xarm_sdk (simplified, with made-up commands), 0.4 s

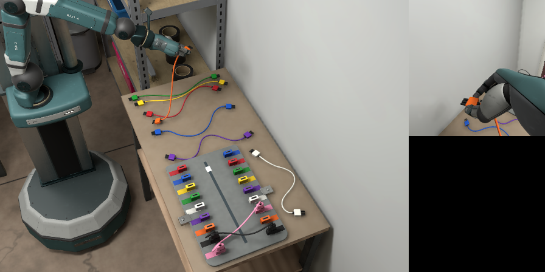R 256 565 348, -28 72 -63, 93 37 0, 10, tips 18 30 124, 15 64 125, 6 45 62. Base. Camera 1520 126 1434, -60 24 -76, 38 93 0
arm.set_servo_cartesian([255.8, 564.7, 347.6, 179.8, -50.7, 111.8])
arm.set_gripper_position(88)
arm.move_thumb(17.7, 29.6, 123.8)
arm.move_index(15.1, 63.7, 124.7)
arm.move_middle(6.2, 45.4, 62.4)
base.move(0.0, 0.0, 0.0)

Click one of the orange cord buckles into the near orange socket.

arm.set_servo_cartesian([271.2, 541.8, 424.8, 180.0, -50.0, 109.5])
arm.set_gripper_position(0)
arm.move_thumb(18.1, 58.1, 112.3)
arm.move_index(20.6, 35.8, 112.7)
arm.move_middle(6.1, 45.2, 61.9)
base.move(0.2, 0.0, 0.0)
